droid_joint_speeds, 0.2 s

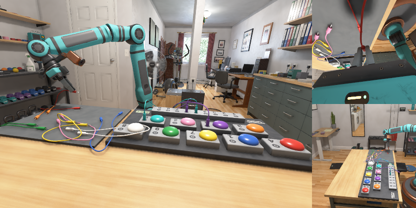R joints 27 5 103 17 100 -149, 563 -186 119, -28 47 -83, -86 -51 0, 11. Base. Camera 1115 511 289, -89 -35 -29, -38 92 3

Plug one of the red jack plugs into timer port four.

[-0.53, -0.36, 0.19, -0.13, -0.30, 0.33, 1.00, 0.000, 0.000, 0.00]
